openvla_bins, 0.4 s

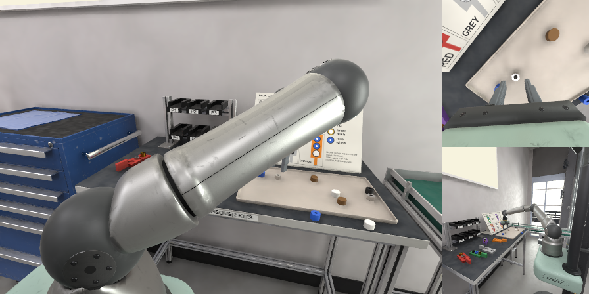R 196 64 790, -1 94 34, 61 28 -74, 39. Base. Camera 385, 1 -94 -35

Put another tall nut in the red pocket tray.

130 128 128 129 128 129 91 128 128 128
